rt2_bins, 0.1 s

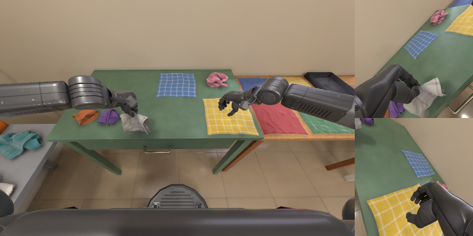R 466 -237 953, 1 1 -100, 82 57 1, 32, tips 15 24 124, 21 70 125, 4 70 126, -13 71 122, -28 72 109. L 407 186 1012, 0 0 -100, -98 21 0, 0, tips 15 -38 124, 24 -51 126, 5 -52 126, -13 -47 122, -28 -49 109. Base. Head 0 52. Camera 74 0 1415, 60 0 -80, 0 -100 0

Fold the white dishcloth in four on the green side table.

0 128 128 128 128 128 128 170 128 128 128 128 128 128 128 128 128 128 128 128 128 128 128 127 133 128 127 128 137 255 128 128 128 128 128 128 128 128 128 128 128 128 128 128 128 128 128 128 128 128
